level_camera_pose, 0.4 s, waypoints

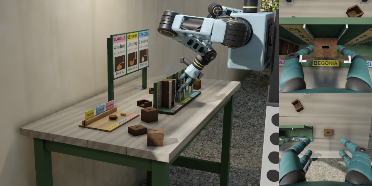R 358 259 2133, -24 97 11, 42 0 91, 74, tips 19 -45 131, 19 45 131, -19 45 131, -19 -45 131. L 208 419 1851, -53 82 22, 42 2 91, 51, tips 19 34 130, 19 -34 131, -19 -92 115, -19 92 115. Base. Camera 498, 0 24 97, 100 0 0
R590565783476597511542500591074t500500500i500500500m500500500r500500500 L552605713447582522542502591051t500500500i500500500m500500500r500500500 B500500500

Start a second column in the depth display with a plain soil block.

R590565783476596511542500591074 L552615713448582523542502591036t500493499i500513498m500501500r500499500
